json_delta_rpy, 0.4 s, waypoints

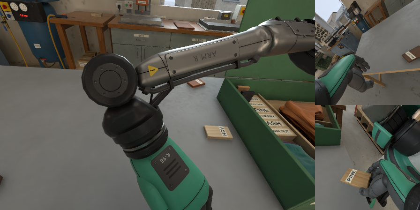R 262 -120 935, 7 -15 -99, -92 -39 -1, 33, tips 16 13 125, 16 76 125, 6 45 63, -10 43 56, -22 42 51. L 355 499 971, 13 3 -99, -98 -13 -13, 35, tips 15 -22 124, 21 -72 125, 4 -71 125, -13 -72 122, -28 -74 109. Base. Head -20 26. Camera 191 -31 1209, 72 -31 -63, -33 -94 8

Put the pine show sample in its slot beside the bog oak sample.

{"right": {"position": {"x": -29.4, "y": -30.4, "z": 23.2}, "rotation": {"roll": 10.4, "pitch": 4.3, "yaw": -22.1}, "grip": 0.19, "thumb": {"thumb_x": 2.2, "thumb_y": 27.9, "thumb_z": -5.1}, "index": {"index_x": 2.6, "index_y": -26.9, "index_z": -7.0}, "middle": {"middle_x": 0.0, "middle_y": 0.0, "middle_z": -0.1}, "ring": {"ring_x": -0.1, "ring_y": 0.2, "ring_z": -0.1}, "little": {"little_x": 0.3, "little_y": 0.1, "little_z": 0.1}}, "left": {"position": {"x": -0.1, "y": -0.2, "z": 0.2}, "rotation": {"roll": 0.1, "pitch": 0.0, "yaw": 0.0}, "grip": 0.37, "thumb": {"thumb_x": 0.0, "thumb_y": -0.1, "thumb_z": 0.4}, "index": {"index_x": 0.0, "index_y": -0.5, "index_z": -0.4}, "middle": {"middle_x": 0.1, "middle_y": 0.8, "middle_z": -0.1}, "ring": {"ring_x": 0.1, "ring_y": -0.3, "ring_z": -0.3}, "little": {"little_x": -0.5, "little_y": 0.2, "little_z": 0.1}}, "base": {"forward": -0.1, "left": 0.0, "turn_left": 0.0}}
